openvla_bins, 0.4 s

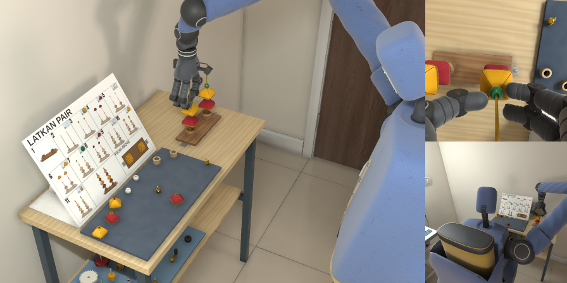R -83 -132 1905, -1 80 60, -45 53 -72, 19, tips 0 -22 159, 15 20 161, -15 20 160. Base. Camera 1945, 1 -80 -60

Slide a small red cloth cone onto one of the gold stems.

140 120 114 128 128 128 59 128 122 128 128 135 127 128 134 128 128 128 128
